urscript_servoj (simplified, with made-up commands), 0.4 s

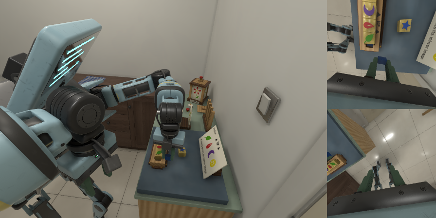R joints 152 23 -87 103 -58 98 -97, 404 -59 261, 0 0 -100, 0 -100 0, 46. L joints 139 45 -98 110 -76 90 -14, 480 202 124, 2 -1 -100, 98 22 2, 23. Torso joints 370. Base. Camera 632 -199 617, -35 77 -53, 90 44 4
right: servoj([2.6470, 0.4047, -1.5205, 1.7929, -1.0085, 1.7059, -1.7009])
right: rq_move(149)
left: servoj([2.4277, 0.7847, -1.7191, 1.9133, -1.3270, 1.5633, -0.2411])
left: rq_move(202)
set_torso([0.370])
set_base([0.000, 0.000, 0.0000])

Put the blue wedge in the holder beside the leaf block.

right: servoj([2.6466, 0.4049, -1.5211, 1.7924, -1.0092, 1.7062, -1.7018])
left: servoj([2.4421, 0.8711, -1.7107, 2.0949, -1.3116, 1.5618, -0.0133])
left: rq_move(215)
